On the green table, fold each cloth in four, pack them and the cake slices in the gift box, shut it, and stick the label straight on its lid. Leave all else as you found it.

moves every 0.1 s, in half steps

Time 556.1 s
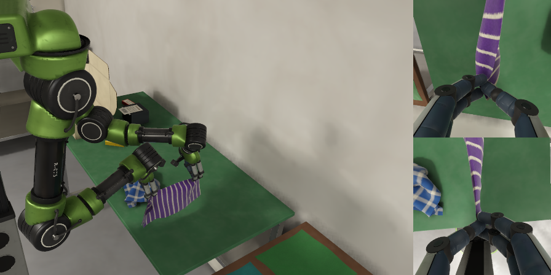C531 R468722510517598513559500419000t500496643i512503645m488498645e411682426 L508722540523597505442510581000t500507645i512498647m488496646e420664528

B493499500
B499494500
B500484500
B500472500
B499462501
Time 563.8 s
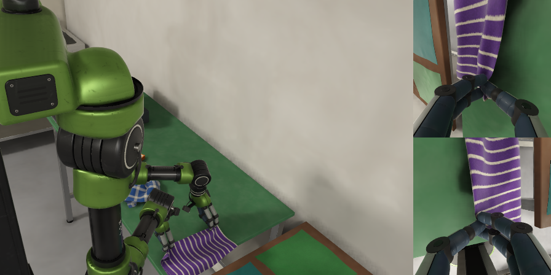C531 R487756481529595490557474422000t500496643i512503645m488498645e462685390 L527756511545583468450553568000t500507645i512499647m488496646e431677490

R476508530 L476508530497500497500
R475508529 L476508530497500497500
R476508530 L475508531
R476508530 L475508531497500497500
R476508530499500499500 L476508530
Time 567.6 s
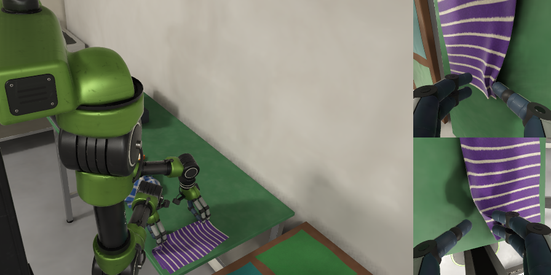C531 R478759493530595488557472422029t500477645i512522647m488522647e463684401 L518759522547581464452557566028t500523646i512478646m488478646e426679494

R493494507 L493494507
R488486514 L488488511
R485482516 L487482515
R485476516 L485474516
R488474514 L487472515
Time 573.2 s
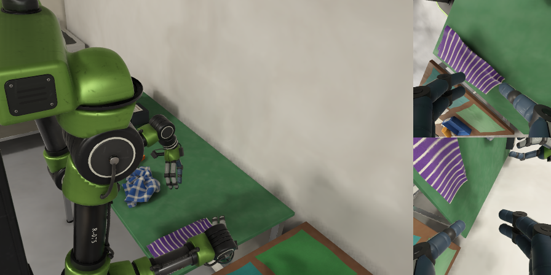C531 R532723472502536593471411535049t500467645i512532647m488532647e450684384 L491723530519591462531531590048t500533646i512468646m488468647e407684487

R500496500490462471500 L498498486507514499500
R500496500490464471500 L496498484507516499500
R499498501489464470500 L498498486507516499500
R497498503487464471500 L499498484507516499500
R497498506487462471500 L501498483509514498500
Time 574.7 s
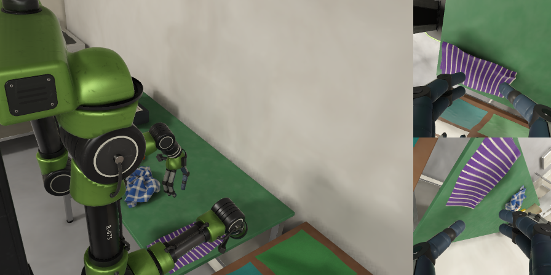C531 R529723475469571563409459501049t500467645i512532647m488532647e460685389 L493723520509596475559514579048t500533646i512468646m488468647e402685482

R483498508483464472500 L502500479507514499500
R481498509483464472500 L502500479507516499500
R480498510483466472500 L504500480508516500500
R480500513481466471500 L507500480510514499500
R477500513480466472500 L507502480510514499500
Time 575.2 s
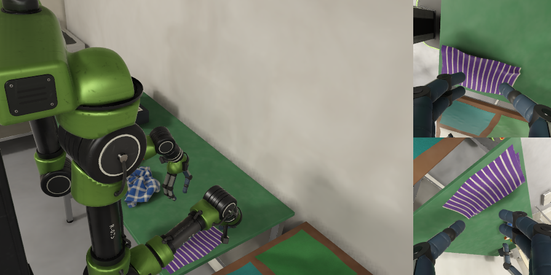C531 R525723477471585544404477481049t500467645i512532647m488532647e462685390 L494723516507598481567509573048t500533646i512468646m488468647e401685481

R475500514480466472500 L507502480510514499500
R475500514480466472500 L507502480510514499500
R477500516480466472500 L505502482510514499500
R477500516480466472500 L504500480510514499500
R477498516479466474500 L504500480510514499500
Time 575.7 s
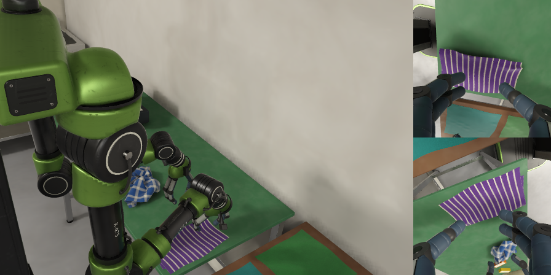C531 R520724480481595524409492460049t500467645i512532647m488532647e463685392 L496724512506599487575504566048t500533646i512468646m488468647e399685480

R475498514479466474500 L505500479510514499500
R477498516480466475500 L505500476510512499500
R481498512483472478500 L505498479507510499500
R485498508485478484500 L502498485506508500500
R490500504491486490500 L502498490503506500500
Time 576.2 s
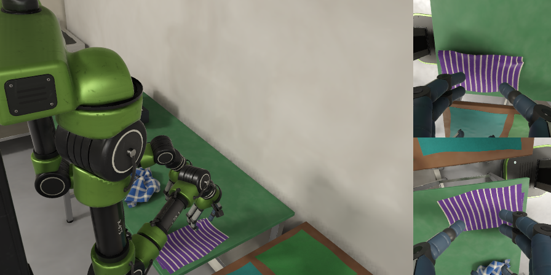C531 R517724482494599508419500442049t500467645i512532647m488532647e464685394 L497724509505600493580500560048t500533646i512468646m488468647e398685479

hold
hold
R499498499
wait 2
R496508504 L499508499m500499500
R491520508 L499518499499500499500
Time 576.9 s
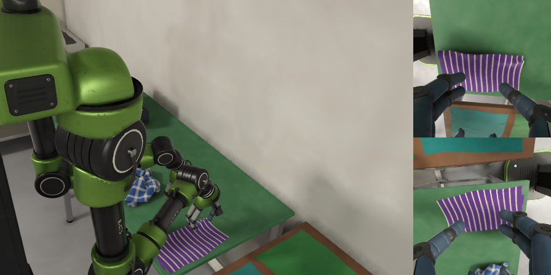C531 R517724483495600507420500440049t500467645i512532647m488532647e464685394 L497724508505600493580500559048t500533646i512468646m488468647e398685479

R486534518501500501500 L499534499
R482544525 L499546499499498499500
R480552526504500502500 L500554497
R480556526 L500558497497498497500
R482560522504500502500 L502558496
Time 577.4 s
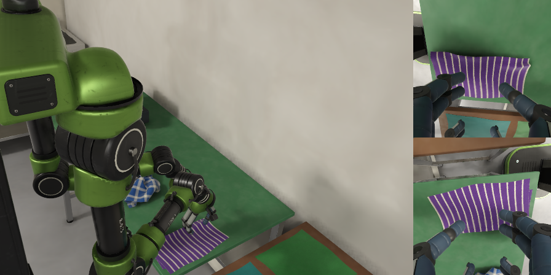C531 R513735488494599508420500440049t500467645i512532647m488532647e464685395 L498735508506599492580500560049t500533646i512468646m488468647e397685479

R485562519504498502500 L502560496497498497500
R488564514 L502562493
R490564509 L503564492
R491564508500498500500 L503564492
R493564507 L503564492501498499500
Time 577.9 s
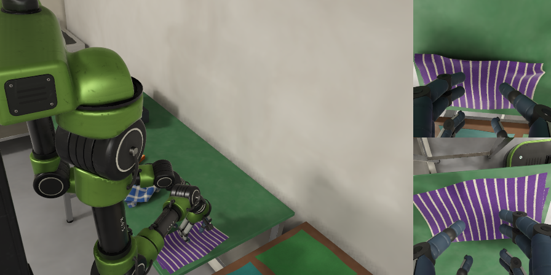C531 R511747491493599509420500440049t500467645i512532647m488532647e465685397 L499747507507599491579500561049t500533646i512468646m488468647e397685479

R494564505 L502566493
R497564503503498500500 L500564494
R497554500 L500554497500498500500
R499542499 L500542497
R499524499 L499524499
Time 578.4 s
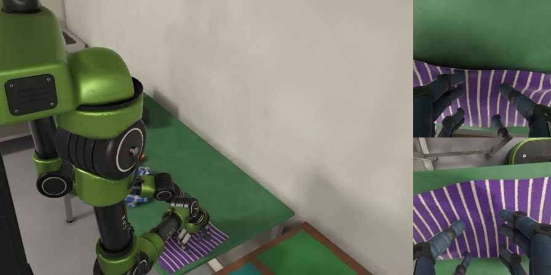C531 R510761492492599510421500439049t500467645i512532647m488532647e466684399 L499761506507599491579500562049t500533646i512468646m488468647e400685480

R499512499
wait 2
L499500499
hold
R499500499 L499500499
R499502499 L499502499
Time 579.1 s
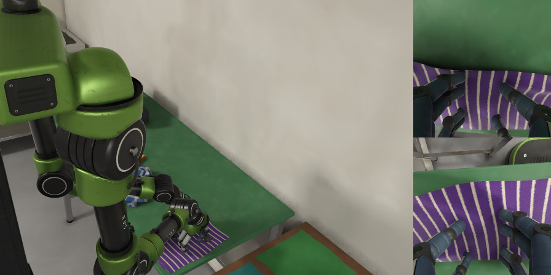C531 R510762492492599510421500439049t500467645i512532647m488532647e466684399 L499762506507599491578500562049t500533646i512468646m488468647e400685480

R499504499 L499504499
R497504500 L499506499
R497506500 L500506497
L500506497
R499504499 L500508497
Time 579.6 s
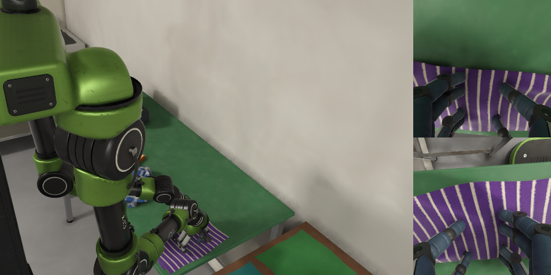C531 R510762492492599510421500439048t500467645i512532646m488532647e466684400 L499763506507599491578500562049t500533646i512468646m488468647e400685480

L499506499i500499501
hold
hold
Rt500505500i500496500m500495500 Lt500495500i500504501m500505500
L499504499
Rt500505500i500495500m500495500 Lt500495500m500505500
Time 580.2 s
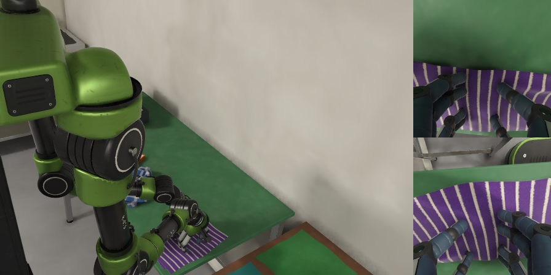C531 R510762492492599510421500439042t500471645i512530646m488528647e466684400 L499763506507599491578500562042t500530646i512470646m488471647e401685480

Rt500505500m500495500 Lt500495500i500504501m500505500
Rt500505500i500496501m500495500 Lt500495500i500504501m500505500
Rt500505500i500496501m500495500 Lt500495500i500504501m500505500
Rt500505500i500496501m500495500 Lt500495500i500504501m500505500
Rt500505500i500496500m500495500 L497504500t500495500i500504500m500505500
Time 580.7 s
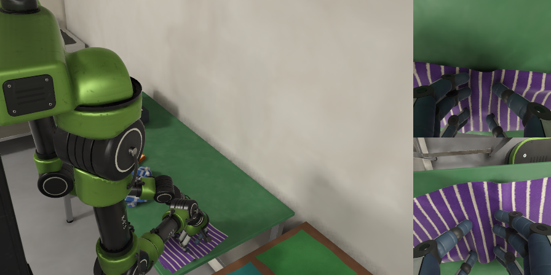C531 R510762492492599510421500439030t500477645i512526646m488522647e466684400 L499762506507599491578500562031t500523646i512473646m488477647e401685480

Rt500505500i500495500m500495500 Lt500495500i500504500m500505500
Rt500505500m500495500 Lt500495500i500504500m500505500
R499504499t500505500i500496500m500495500 Lt500495500i500504501m500505500
Rt500505500i500496501m500495500 L499504499t500495500m500505500
R499504499t500505500m500495500 Lt500495500i500504501m500505500
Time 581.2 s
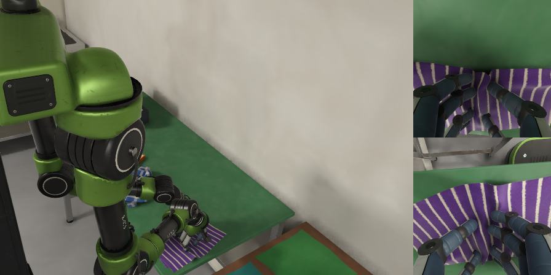C531 R510762492492599510421500439015t500485645i512520646m488514647e466684400 L499762506507599491578500562017t500515646i512478646m488485647e401685480

Rt500505500i500496501m500495500 Lt500495500i500504500m500505500
Rt500505500i500496501m500495500 Lt500495500i500504500m500505500
R500506500t500505500i500496500m500495500 Lt500494500i500504501m500505500
Rt500505500i500496500m500494500 Lt500494500m500506500
R499504499t500505500i500496501m500494500 L497506500t500494500i500504501m500506500
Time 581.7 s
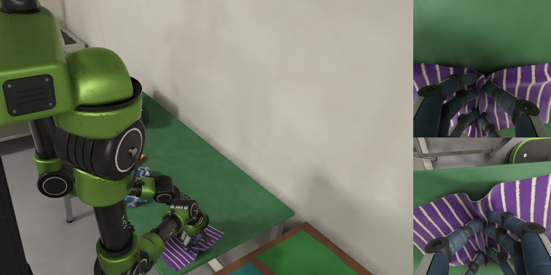C531 R510762492492599510421500439002t500492646i512515646m488507647e466684400 L499762506507599491578500562006t500509646i512483647m488491647e401685480

Rt500505500m500494500 Lt500493499i500505500m500506499
Rt500505500i500497501m500494500 Lt500497499i500505500m500507499
Rt500506499i500496500m500494499 L496506498i500506500m500508499
Rt500502499i500495500 Lt500497499i500501500m500503499
Ri500495500m500496498 L497506500t500486494i500509497m500510495
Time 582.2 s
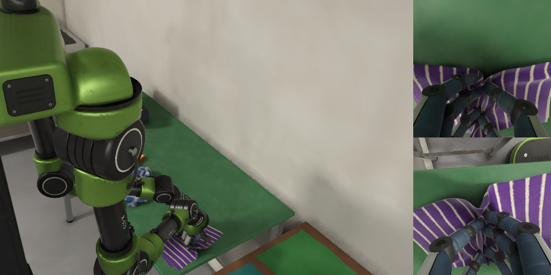C531 R510762492493599510421500439000t500494647i512510647m488505649e466684400 L499762506508599491578500562001t500508647i512486647m488494648e400685480

Ri500495500 Lt500475487i500516493m500518490
Ri500494500m500496498 Lt500469480i500522489m500524486
R500506497 L496504498500500500500t500471481
Rt500508497i500496498m500493497
R500506497t500519490i500488494m500484492 L496506498i500519491
R500504497t500528483i500481489m500477487 L497506500
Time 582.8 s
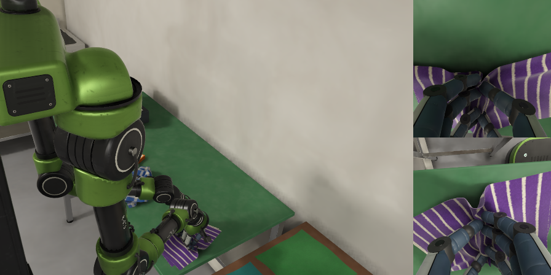C531 R510762492493599510421500439000t500493646i512507646m488505648e466684400 L499762506508599491579499562000t500504645i512490645m488494647e400685480

Rt500530480i500478488m500474485
R499504496
hold
R499504496
R500506497
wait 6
R499504496
hold
hold
R499506496
hold
hold
R499500499t500528482i500480489m500476486
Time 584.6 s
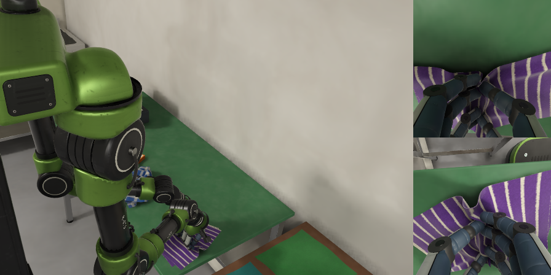C531 R510763492493599510421501439000t500495645i512506646m488503647e466684400 L500762506508599491579499562000t500504645i512490645m488494647e400685480

R499498496t500518488i500489493m500486491
R499494496t500498497i500505499m500505498
R499488496t500483500i500516501m500514499
R500486497t500480501i500517501m500518500
R499486499t500482502i500514502m500518501
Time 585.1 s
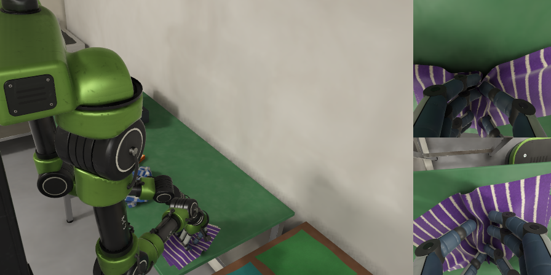C531 R510761492493599510421500439022t500479645i512520646m488517646e466684399 L500762506508599491579499562000t500504645i512490645m488494647e400685480

Rt500493501i500506501m500510501
hold
R500498500m500500501
L496506498
Rm500499500
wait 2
R497500500
R499502501
R499506501
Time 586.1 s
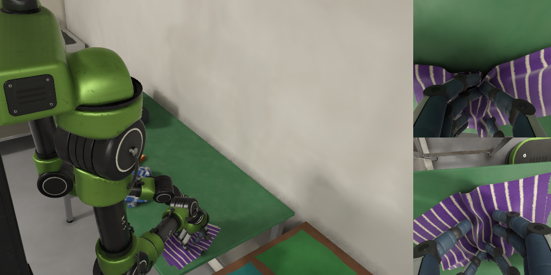C531 R510760492493599510421500439031t500475646i512523647m488523647e466684399 L500762506508599491578499562000t500504645i512490645m488494647e400685480

R499508501
hold
R499504501
hold
hold
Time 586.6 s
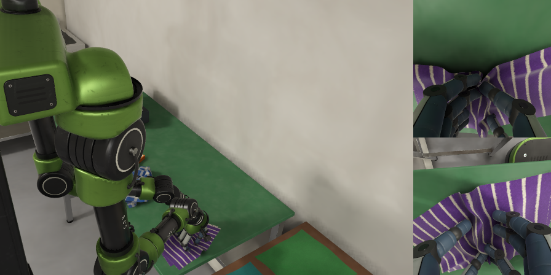C531 R510762492492599510421500439031t500475646i512523647m488523647e466684400 L500762506508599491578499562000t500504645i512490645m488494647e400685480

R499500499
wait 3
R500502500
R500504500
hold
R499502499
R497504500
hold
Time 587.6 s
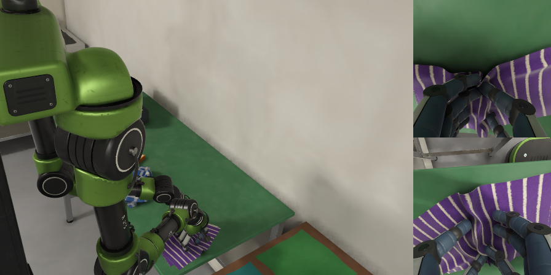C531 R510762492492599510421500439030t500475646i512523647m488523647e466684400 L499762506508599491578499562000t500504645i512490645m488494647e400685480

hold
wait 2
R499504499t500506500i500495500m500495500
hold
Rt500506500m500495500
Rt500506500i500496501m500495500
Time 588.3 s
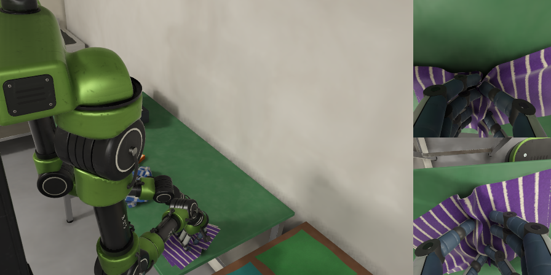C531 R510762492492599510421500439020t500481646i512518646m488518647e466684400 L500762506508599491578499562000t500504645i512490645m488494647e400685480

Rt500506500i500496501m500495500
R499504499t500506500m500495500
Rt500506500i500496501m500494500
Rt500506500i500496501m500494500
Rt500506500i500496501m500494500
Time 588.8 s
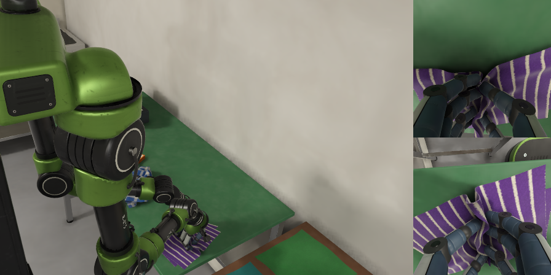C531 R510762492492599510421500439004t500490646i512512646m488510647e466684400 L499762506508599491578499562000t500504645i512490645m488494647e400685480

Rt500506500i500496501m500494500
Rt500506499i500495500m500494499
Rt500507499i500495500m500493499
Rt500503499i500500499m500493499
Ri500499500m500498499
R500504497t500515493i500490496m500489495
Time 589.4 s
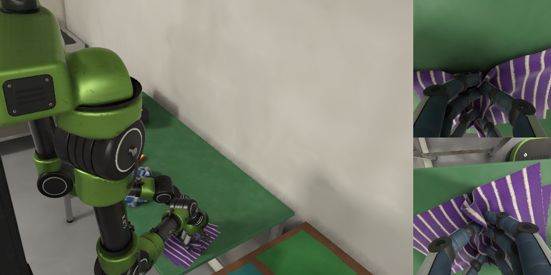C531 R510762492493599510421500439000t500493647i512510647m488506648e466684400 L500762506508599491578499562000t500504645i512490645m488494647e400685480

R500504497t500524486i500482492m500481490
Rt500531479i500476488m500475486
Rt500530480
R499504499
hold
hold
R500506497
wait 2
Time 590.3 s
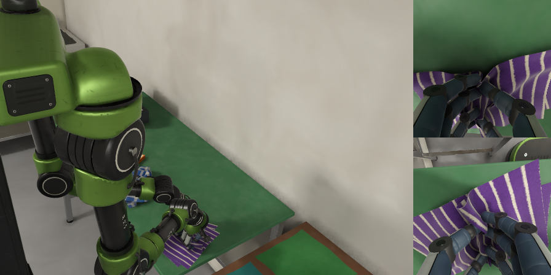C531 R510763493493599510421500439000t500496645i512507645m488505647e466684400 L500762506508599491579499562000t500504645i512490645m488494647e400685480

hold
R500504497
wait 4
Rt500523485i500484492m500481489 Lt500477485i500515493m500520489
Rt500500496i500503499m500502497 Lt500497495i500500498m500502496
Rt500478501i500525502m500523501 Lt500521500i500483501m500481500
R497504497t500465501i500529502m500529501 Lt500527501i500477501m500473500
Rt500464501i500534502m500530501 Lt500532502i500475502m500470501
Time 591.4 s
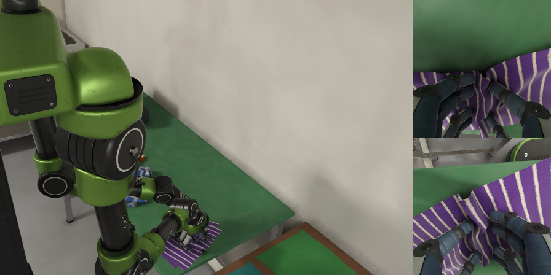C531 R510763493493599510421500439024t500479646i512519645m488521647e466684400 L500763506508599491578499562021t500519645i512481645m488481646e400685480

Rt500472499i500532500m500521499 Lt500517501i500477502m500484500
Rt500486499i500528499m500511499 L496504498t500507500i500482501m500495500
Rt500498500i500521499 Li500486501
Rt500503501m500501500 Li500490501
Rt500506500i500496501m500495500 Lt500499500i500494501
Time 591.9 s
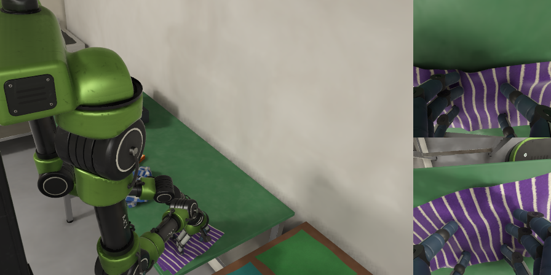C531 R510763493492599510421500439073t500456645i512552645m488541647e466684400 L500763506508599491579500562055t500535645i512460645m488466647e401685480

Rt500512499i500483501m500489499 L496504498t500495499i500504501m500503499
Rt500519497i500476500m500484498 Lt500491498i500509500m500506499
Ri500478500m500487498 Lt500489498i500511500m500508499
R501502499t500510499i500484500m500491499 L497502500t500493499
Ri500490500m500494500 Lt500508502i500501502m500495501
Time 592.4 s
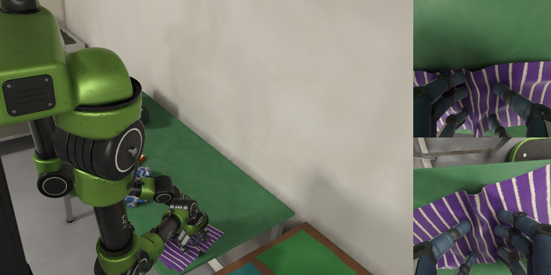C531 R510763492492599510421500439036t500475643i512531645m488525645e466684400 L499763506507599491578500562037t500525644i512468645m488473646e400685480

Rt500501501 L500502500t500510502i500498502
Rt500499501i500497501m500498501 L499504499i500496502
hold
Rt500499501 L497504497i500497501
Rt500499501
Rt500499501 Li500496501
Rm500501501 L497502500
Ri500500501 Li500495501
hold
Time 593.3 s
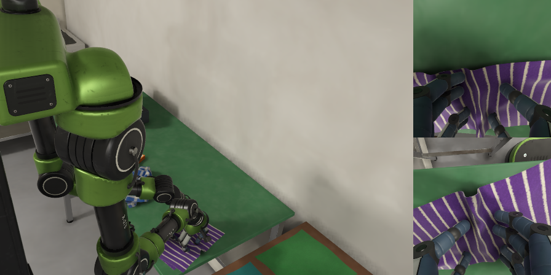C531 R510762492492599510421500439034t500474645i512526646m488523647e466684400 L499762506508599491579500562051t500535646i512466646m488466647e400685480

L497504497
Li500496501
R499502499
hold
hold
hold
L496502498
hold
hold
L499504499
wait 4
R499494499 L496494498i500498501
R499482499 L496484498
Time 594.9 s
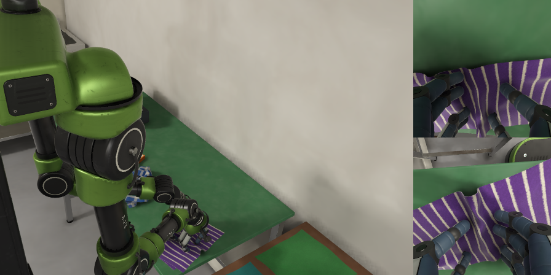C531 R510762492492599510421500439034t500474645i512526646m488523647e466684400 L499762506507599491579500562052t500535646i512465647m488466647e400685480

R500466497500498497500 L496468498
R499452496t500497500i500503500m500506500 L497454500i500502500
R500446494t500488500i500511500m500514500 L496448498i500503499
R502444493t500485500i500515500m500518500 L497444500
R503444494m500513500 L496444501
